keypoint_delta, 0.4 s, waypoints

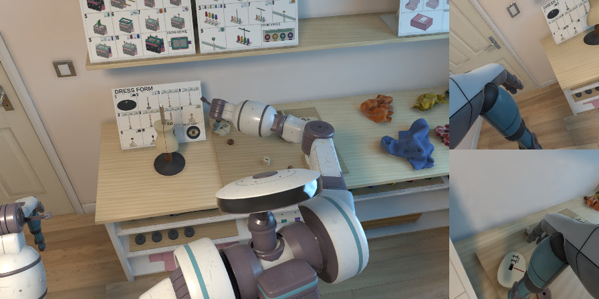R 14 1264 1379, -20 95 23, 73 -2 68, 72, tips 21 -5 153, 22 121 155, 9 54 92. L -582 1045 634, 0 100 0, 38 0 -92, 119, tips 22 14 152, 30 -130 154, 6 -130 154. Base. Camera 2150, 1 73 68, 100 -1 0

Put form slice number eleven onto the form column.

R518505512499493470438496495t500506500i500494500m500500501 L500500500 B500500500
